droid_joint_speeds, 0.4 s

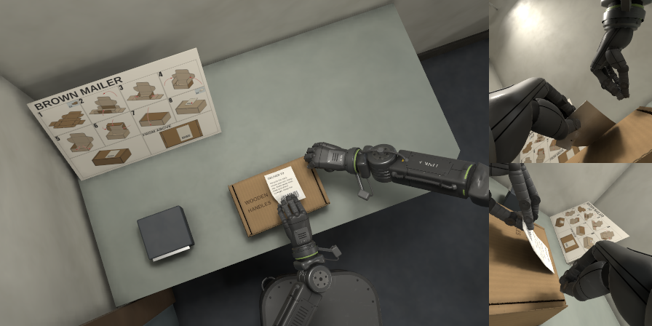R joints 78 14 -122 73 20 9 63, 531 80 873, 10 33 -94, 29 90 34, 0, tips 11 33 104, 18 40 105, 3 41 105, -11 43 102, -23 44 92. L joints -16 13 -33 102 76 50 -73, 444 139 886, 84 20 -50, -48 -12 -87, 0, tips 12 -34 103, 17 -42 105, 4 -41 106, -10 -38 101, -23 -40 92. Torso joints 799. Base. Camera 321 278 2092, 18 -2 -98, -8 -100 1

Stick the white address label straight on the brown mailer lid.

[0.00, 0.00, 0.00, 0.00, 0.00, 0.00, 0.00, 1.00, 0.000, 0.000, 0.000, 0.000, 0.000, 0.000, 0.000, 0.000, 0.000, 0.000, 0.000, 0.000, 0.000, 0.000, 0.000, 0.00, -0.01, -0.04, -0.13, -0.10, 0.08, 0.14, 1.00, 0.000, 0.000, 0.000, 0.000, 0.000, 0.000, 0.000, 0.000, 0.000, 0.000, 0.000, 0.000, 0.000, 0.000, 0.000, 0.000, 0.000, 0.000, 0.000]
